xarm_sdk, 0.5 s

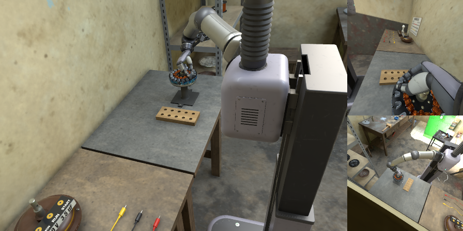R 352 -441 966, -46 36 -81, 60 80 1, 2, tips 13 29 105, 14 48 106, 5 38 53, -8 36 47. Base. Camera 27 624 1586, 30 -73 -61, -95 -30 -11
arm.set_servo_cartesian([351.7, -440.5, 966.4, 179.0, -36.0, 143.5])
arm.set_gripper_position(20)
arm.move_thumb(13.0, 28.6, 104.9)
arm.move_index(14.0, 48.2, 106.4)
arm.move_middle(5.2, 37.9, 52.6)
arm.move_ring(-8.2, 35.8, 47.5)
base.move(0.0, 0.0, 0.0)

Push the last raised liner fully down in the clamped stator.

arm.set_servo_cartesian([342.4, -435.8, 969.3, 174.4, -38.0, 144.2])
arm.set_gripper_position(95)
arm.move_thumb(12.9, 24.4, 104.9)
arm.move_index(12.5, 55.2, 105.5)
arm.move_middle(5.2, 36.7, 57.5)
arm.move_ring(-8.2, 33.7, 52.9)
base.move(0.1, 0.0, 0.0)
